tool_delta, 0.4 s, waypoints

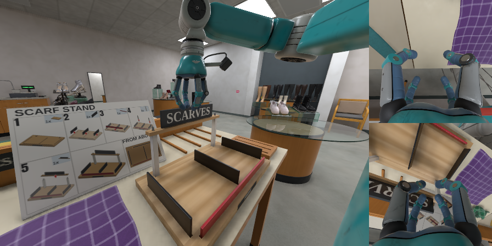R 18 47 359, -2 100 1, -93 -1 -37, 31, tips 0 -22 124, 22 0 123, 0 22 123, -22 0 123. L -448 89 -82, 0 100 0, 6 0 100, 70, tips 0 42 123, 42 0 123, 0 -42 123, -42 0 123. Base. Head -42 16. Camera 320, 0 27 96, 100 0 0

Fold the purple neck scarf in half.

R537550499502501458501i501500500m500501500r499500500 L500500500500500500499t500500500i500500500m500499500r499500500 B500500500 E500501
